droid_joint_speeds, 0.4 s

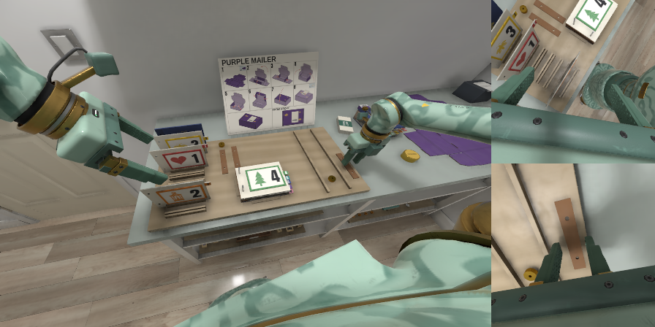R joints 71 91 -80 104 -119 84 -1, 371 -520 47, 1 0 -100, -18 -98 0, 36. L joints 121 44 -96 121 130 -73 16, 416 68 266, 8 -46 -88, -99 -17 0, 110. Torso joints 295. Base. Head -21 51. Camera 154 -27 505, 58 -22 -78, -36 -93 0

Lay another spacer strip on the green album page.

[-0.06, -0.04, -0.04, -0.05, 0.01, -0.12, 0.05, 0.68, 0.00, 0.00, 0.00, 0.00, 0.00, 0.00, 0.00, 0.00, 0.000, 0.000, 0.000, 0.000, 0.00, 0.00]
